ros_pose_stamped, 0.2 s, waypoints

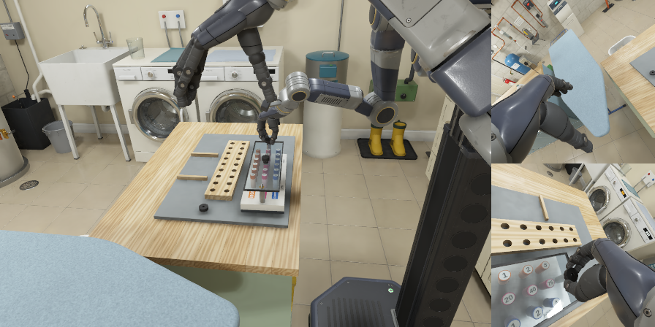R 421 -223 108, 1 0 -100, 72 -69 0, 18, tips 14 30 124, 24 62 125, 5 63 125, -10 43 56, -22 41 51. L 421 362 471, 0 0 -100, -100 0 0, 96, tips 15 12 123, 21 -106 124, 4 -106 125, -13 -107 122, -28 -104 102. Base. Camera 321 816 627, 15 -85 -50, -99 -15 -5
right_pose: {position: {x: 0.4207, y: -0.2232, z: 0.1084}, orientation: {x: 0.920, y: 0.392, z: 0.003, w: 0.001}}
right_gripper: {position: 0.0182}
right_thumb: {thumb_x: 0.0141, thumb_y: 0.0295, thumb_z: 0.1236}
right_index: {index_x: 0.0236, index_y: 0.0621, index_z: 0.1246}
right_middle: {middle_x: 0.0045, middle_y: 0.0633, middle_z: 0.1251}
right_ring: {ring_x: -0.0105, ring_y: 0.0429, ring_z: 0.0558}
right_little: {little_x: -0.0220, little_y: 0.0415, little_z: 0.0510}
left_pose: {position: {x: 0.4206, y: 0.3623, z: 0.4709}, orientation: {x: 0.707, y: -0.707, z: 0.000, w: 0.002}}
left_gripper: {position: 0.0960}
left_thumb: {thumb_x: 0.0151, thumb_y: 0.0120, thumb_z: 0.1231}
left_index: {index_x: 0.0211, index_y: -0.1057, index_z: 0.1242}
left_middle: {middle_x: 0.0040, middle_y: -0.1062, middle_z: 0.1253}
left_ring: {ring_x: -0.0125, ring_y: -0.1069, ring_z: 0.1215}
left_little: {little_x: -0.0281, little_y: -0.1044, little_z: 0.1022}
base: {forward: 0.0000, left: 0.0000, turn_left: 0.000}

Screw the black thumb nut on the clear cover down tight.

right_pose: {position: {x: 0.4186, y: -0.2263, z: 0.1082}, orientation: {x: 0.921, y: 0.390, z: 0.000, w: 0.001}}
right_gripper: {position: 0.0032}
right_thumb: {thumb_x: 0.0250, thumb_y: 0.0547, thumb_z: 0.1136}
right_index: {index_x: 0.0212, index_y: 0.0507, index_z: 0.1205}
right_middle: {middle_x: 0.0052, middle_y: 0.0491, middle_z: 0.1187}
right_ring: {ring_x: -0.0107, ring_y: 0.0432, ring_z: 0.0557}
right_little: {little_x: -0.0215, little_y: 0.0411, little_z: 0.0512}
left_pose: {position: {x: 0.4199, y: 0.3624, z: 0.4710}, orientation: {x: 0.707, y: -0.707, z: 0.000, w: 0.001}}
base: {forward: 0.0004, left: 0.0006, turn_left: 0.000}
